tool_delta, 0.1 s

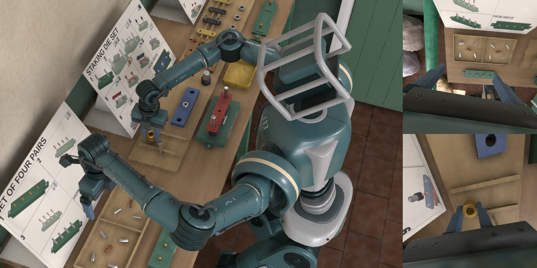R -134 1566 1279, 0 100 0, 95 0 -31, 30. L -227 1326 869, 0 100 0, 46 0 89, 110. Base. Camera 1608, 2 77 63, 100 -2 0

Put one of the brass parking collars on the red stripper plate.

R510519466500500500470 L500500500 B500500500
